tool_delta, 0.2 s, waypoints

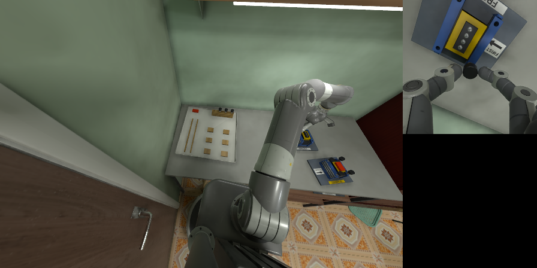R 662 727 509, 0 100 0, -90 0 -43, 25, tips 0 -25 176, 30 126 155, 0 24 176, -30 127 155. Base. Camera 836, 0 85 53, 100 0 0

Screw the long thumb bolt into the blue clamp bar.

R500501499500500499523t500485498i500500500m500509500r500500500 B500500500
